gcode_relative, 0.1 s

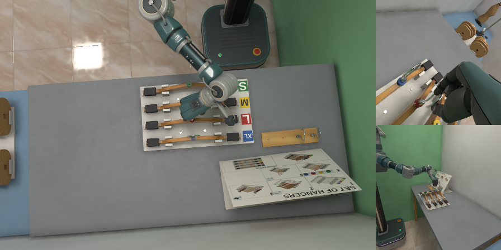R 597 -325 971, 0 0 -100, 32 -95 0, 4, tips 10 32 124, 16 60 125, 7 43 72, -10 41 64, -21 39 58. Base. Camera 782 -353 2119, -13 1 -99, 9 100 -1

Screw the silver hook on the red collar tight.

G91 G1 X-0.4 Y-0.7 Z0.3 A0.0 B0.1 C7.4 S13.5
M100 (thumb) 0.1 -2.9 0.0
M100 (index) -0.2 3.5 0.0
M100 (middle) 0.0 0.0 1.2
